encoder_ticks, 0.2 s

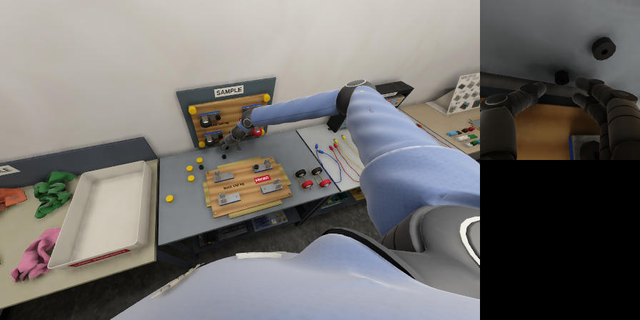R joints 78 35 -110 93 -34 -27 30, 890 -103 53, 49 22 -85, -31 95 7, 47, tips 0 -36 177, 15 34 178, -15 34 178. Torso joints 858. Camera 131 -22 866, 59 -13 -79, -22 -98 0
2937,2444,798,3107,1665,1742,2388,47,0,-36,177,15,34,178,-15,34,178,858

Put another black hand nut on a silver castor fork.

2933,2437,799,3094,1669,1745,2384,42,0,-30,176,15,30,177,-15,29,178,858
